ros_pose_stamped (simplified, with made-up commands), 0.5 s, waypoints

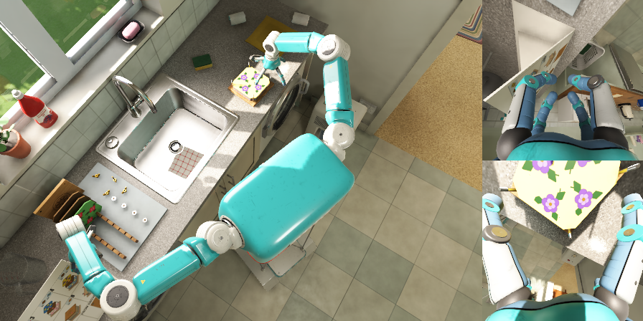R 530 -402 125, 0 1 -100, 7 -100 -1, 126, tips 0 -92 109, 92 0 110, 0 93 110, -93 0 110. L 260 681 245, -35 35 -87, -7 -93 -35, 28, tips 0 21 123, 21 0 123, 0 -21 123, -21 0 123. Base. Camera -139 274 1438, 29 -20 -93, -63 -78 -3
right_pose: {position: {x: 0.5296, y: -0.4017, z: 0.1249}, orientation: {x: -0.999, y: -0.035, z: -0.001, w: 0.003}}
right_gripper: {position: 0.1261}
right_thumb: {thumb_x: 0.0000, thumb_y: -0.0923, thumb_z: 0.1095}
right_index: {index_x: 0.0924, index_y: 0.0000, index_z: 0.1104}
right_middle: {middle_x: 0.0000, middle_y: 0.0928, middle_z: 0.1101}
right_ring: {ring_x: -0.0927, ring_y: 0.0000, ring_z: 0.1102}
left_pose: {position: {x: 0.2604, y: 0.6810, z: 0.2448}, orientation: {x: -0.967, y: 0.004, z: 0.179, w: 0.183}}
left_gripper: {position: 0.0283}
left_thumb: {thumb_x: 0.0000, thumb_y: 0.0205, thumb_z: 0.1235}
left_index: {index_x: 0.0211, index_y: 0.0000, index_z: 0.1233}
left_middle: {middle_x: 0.0000, middle_y: -0.0211, middle_z: 0.1232}
left_ring: {ring_x: -0.0207, ring_y: 0.0000, ring_z: 0.1228}
base: {forward: 0.0000, left: 0.0000, turn_left: 0.000}

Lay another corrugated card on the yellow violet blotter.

right_pose: {position: {x: 0.5292, y: -0.4038, z: 0.1244}, orientation: {x: -0.999, y: -0.035, z: 0.000, w: 0.003}}
right_thumb: {thumb_x: 0.0000, thumb_y: -0.0919, thumb_z: 0.1101}
right_index: {index_x: 0.0925, index_y: 0.0000, index_z: 0.1102}
right_middle: {middle_x: 0.0000, middle_y: 0.0924, middle_z: 0.1106}
right_ring: {ring_x: -0.0931, ring_y: 0.0000, ring_z: 0.1106}
left_pose: {position: {x: 0.2625, y: 0.6801, z: 0.2445}, orientation: {x: -0.967, y: 0.009, z: 0.179, w: 0.184}}
left_index: {index_x: 0.0216, index_y: 0.0000, index_z: 0.1227}
left_middle: {middle_x: 0.0000, middle_y: -0.0216, middle_z: 0.1226}
left_ring: {ring_x: -0.0214, ring_y: 0.0000, ring_z: 0.1229}
base: {forward: -0.0198, left: 0.0126, turn_left: -0.246}
